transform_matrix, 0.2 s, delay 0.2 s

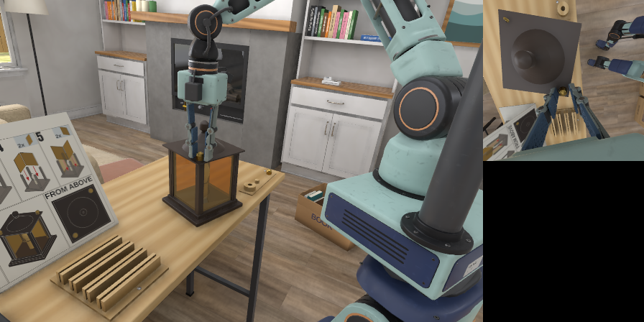R 392 282 1006, 0 0 -100, -80 -60 0, 28. Base. Camera -228 571 1277, 77 -51 -39, -52 -85 8
matrix: 0.603 -0.798 0.003 0.392 -0.798 -0.603 0.001 0.282 0.001 -0.003 -1.000 1.006; gripper: 0.028
base: 0.000 0.000 0.000

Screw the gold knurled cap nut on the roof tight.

matrix: 0.995 -0.097 0.007 0.392 -0.097 -0.995 0.003 0.280 0.006 -0.003 -1.000 1.008
